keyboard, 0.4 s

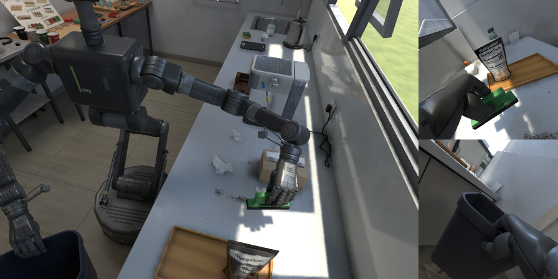R -532 878 334, 29 88 -36, 56 -47 -69, 0, tips 15 38 124, 19 55 125, 4 51 124, -11 50 120, -27 61 108. L 236 633 416, -22 97 -13, 8 15 99, 12, tips 17 -31 124, 21 -59 126, 4 -58 125, -12 -56 122, -28 -55 109. Base. Camera 1583, 5 68 73, 100 -7 0

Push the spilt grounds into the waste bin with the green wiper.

R> index 0 -2 -1 ring 0 1 0 L> a21 r3 w45 e1 x12 thumb -1 -1 0
